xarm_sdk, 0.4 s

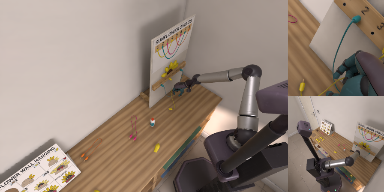R 585 191 989, -5 5 -100, 61 79 1, 15, tips 15 26 124, 15 69 125, 6 44 74, -10 40 66, -22 39 59. Base. Camera -227 632 2096, 60 -12 -79, -20 -98 -1
arm.set_servo_cartesian([585.4, 190.5, 988.8, 179.5, -3.8, 142.1])
arm.set_gripper_position(136)
arm.move_thumb(15.1, 25.7, 124.5)
arm.move_index(15.0, 68.7, 125.3)
arm.move_middle(6.5, 43.5, 73.9)
arm.move_ring(-10.1, 40.0, 65.8)
arm.move_little(-21.7, 39.4, 59.3)
base.move(0.0, 0.0, 0.0)

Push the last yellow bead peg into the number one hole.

arm.set_servo_cartesian([565.0, 189.2, 942.8, 179.9, -25.1, 107.1])
arm.set_gripper_position(131)
arm.move_thumb(15.0, 25.8, 124.5)
arm.move_index(14.7, 68.3, 125.3)
arm.move_middle(6.4, 43.4, 73.7)
arm.move_ring(-10.1, 40.0, 66.0)
arm.move_little(-21.5, 39.4, 59.3)
